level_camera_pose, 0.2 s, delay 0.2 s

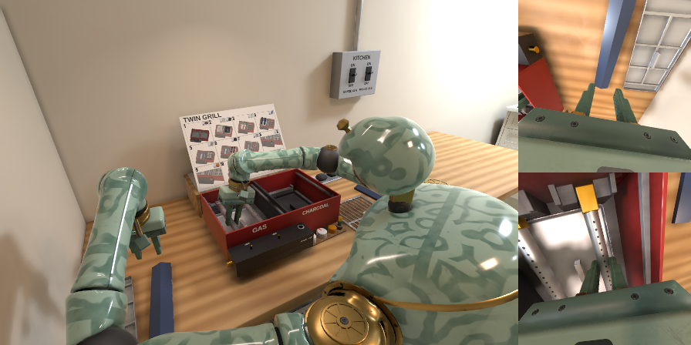R -113 528 736, -22 96 -14, -86 -26 -44, 19. L -287 437 498, -6 97 24, -95 2 -31, 34. Base. Camera 606, -2 43 90, 100 4 0
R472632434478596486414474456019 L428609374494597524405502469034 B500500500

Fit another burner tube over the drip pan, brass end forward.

R472634434477596486414474456000
